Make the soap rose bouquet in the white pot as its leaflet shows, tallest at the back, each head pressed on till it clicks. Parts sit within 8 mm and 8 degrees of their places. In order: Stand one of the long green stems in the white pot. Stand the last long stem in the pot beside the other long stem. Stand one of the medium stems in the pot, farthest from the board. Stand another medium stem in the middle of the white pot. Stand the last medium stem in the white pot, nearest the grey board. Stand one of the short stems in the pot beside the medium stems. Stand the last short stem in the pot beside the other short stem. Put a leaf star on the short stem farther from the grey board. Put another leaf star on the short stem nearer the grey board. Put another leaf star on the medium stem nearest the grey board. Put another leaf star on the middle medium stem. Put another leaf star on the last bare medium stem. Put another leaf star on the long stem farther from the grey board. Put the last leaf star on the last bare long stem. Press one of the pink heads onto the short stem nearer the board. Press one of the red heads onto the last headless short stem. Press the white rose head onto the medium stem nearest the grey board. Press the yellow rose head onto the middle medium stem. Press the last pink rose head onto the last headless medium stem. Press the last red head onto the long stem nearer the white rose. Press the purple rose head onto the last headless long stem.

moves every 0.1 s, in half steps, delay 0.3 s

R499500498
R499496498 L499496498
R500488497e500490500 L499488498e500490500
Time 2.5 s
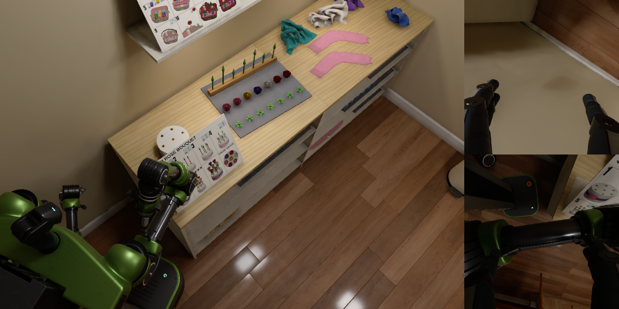C562 R433791346500600500541500591126t500425646i512574647m488574647e451816389 L288940414482588544456533416126t500575645i512426647m488426647e320894319

R500476497e502478499 L499476498e500476500
R499462496e502464499 L500462497e500460500
R498450497e500452500 L500450497e500452500
R498440497e500442500 L499440498e498448501
R499436498e501438502 L500436500e500448503
R499440498e500442500 L500438500e500448503
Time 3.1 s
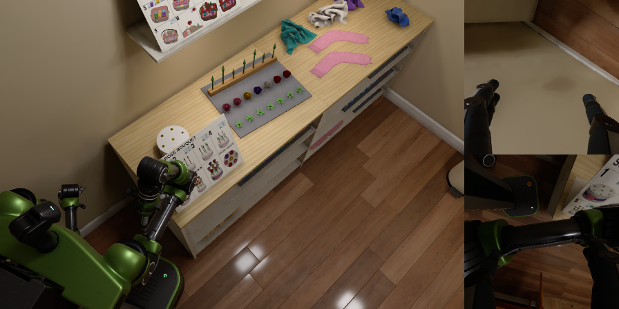C562 R433787346500600499541501591126t500425646i512574647m488574647e451811389 L288935414482588544456533416126t500575645i512426647m488426647e320888319

R500444497e500446500 L500444500e498448501
R500446497e500448500 L499446498e500448500
R500446497e500448500 L499446498e500448500
R499448498e500450500 L499448498e500448500
R499448498e500450500 L499446498e500448500
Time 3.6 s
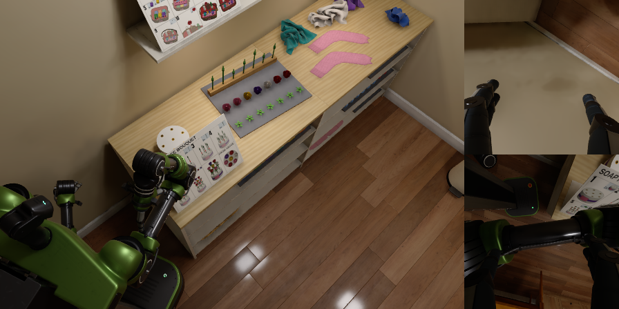C562 R433774346500600499541501591126t500425646i512574647m488574647e451798389 L288922414482588544456533416126t500575645i512426647m488426647e320877319

R499446498e500448500 L500446500e498448501
R499448498e500450500 L500448500e500448500
R500448497e500450500 L500448500e500448500
R500448497e500450500 L500448497e500448500
R499448496e500450500 L500448497e500448500
